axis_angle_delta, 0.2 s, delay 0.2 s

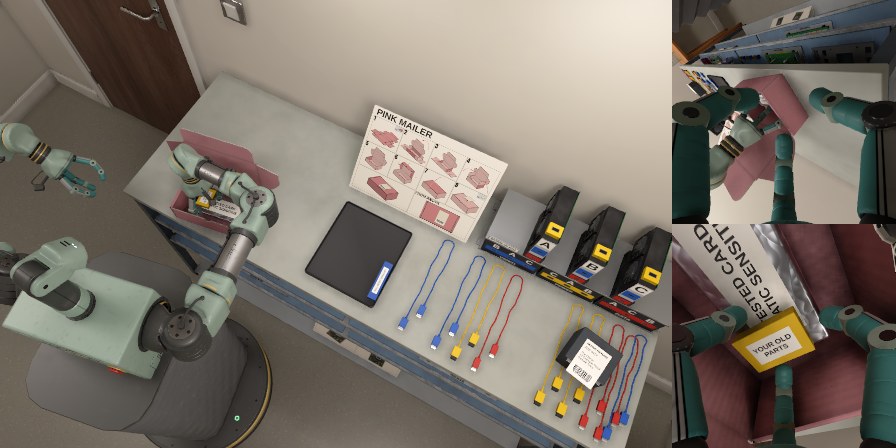R 496 23 40, 0 0 -100, -46 89 0, 70, tips 0 -44 146, 37 21 147, -37 21 147. L 393 305 158, -4 -71 -70, 4 70 -71, 50, tips 0 33 147, 28 -16 146, -28 -16 146. Base. Camera -84 -607 1492, 39 13 -91, 30 -95 0

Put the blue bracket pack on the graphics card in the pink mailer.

right position: -0.6 -1.7 7.1; rotation: 0.09 -0.03 1.00 4.5; gripper: 6.7; thumb: 0.0 0.2 0.0; index: 0.0 0.0 0.0; middle: 0.1 -0.1 0.0
left position: 0.0 0.0 0.0; rotation: 0.99 0.13 0.04 0.1; gripper: 5.0; thumb: 0.0 0.0 0.0; index: 0.0 0.0 0.0; middle: 0.0 0.0 0.0
base: 0.0 0.0 0.0
